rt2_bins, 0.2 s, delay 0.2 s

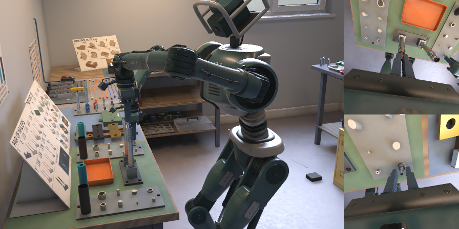R 413 -249 835, 0 0 -100, 1 -100 0, 22. L 461 58 1033, 0 0 -100, 1 -100 0, 5. Base. Camera 581 1391 1498, -20 -92 -33, -98 22 -3

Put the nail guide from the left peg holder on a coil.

0 128 128 128 128 128 128 255 128 128 128 128 128 128 157 128 128 128
